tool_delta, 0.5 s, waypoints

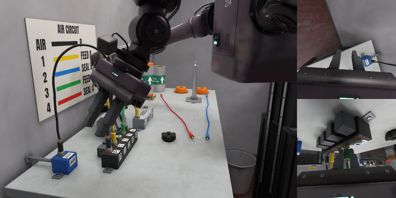R -91 283 724, 39 65 -65, 86 0 51, 14. L -104 165 423, -50 85 -16, -73 -32 60, 27. Base. Camera 356, 0 26 97, 100 1 0

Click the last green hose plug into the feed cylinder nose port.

R501503483501501499514 L500500500 B500500500
